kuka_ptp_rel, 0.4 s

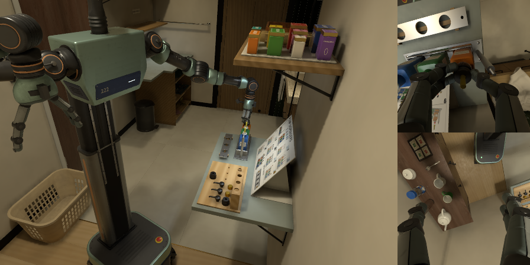R joints 26 100 126 -66 105 127, 325 -401 549, 0 0 -100, 0 100 0, 126, tips 0 -75 146, 12 74 147, -12 74 147. L joints 26 52 37 47 -79 -124, 403 695 150, 1 0 -100, -10 100 0, 20, tips 0 19 144, 12 -17 145, -12 -20 145. Torso joints 897. Base. Camera 940 -649 882, -48 72 -51, 82 57 3

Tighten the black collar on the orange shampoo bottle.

R: PTP_REL {A1 4.46, A2 -8.93, A3 -0.16, A4 -4.01, A5 8.18, A6 2.71}
L: PTP_REL {A1 -6.91, A2 3.17, A3 11.24, A4 4.95, A5 -4.02, A6 5.57}
L: GRIP(5.0)
L: SET_thumb({thumb_x 0.0, thumb_y -2.6, thumb_z -1.5})
L: SET_index({index_x 0.0, index_y 3.3, index_z -2.4})
L: SET_middle({middle_x 0.0, middle_y 2.5, middle_z -1.1})
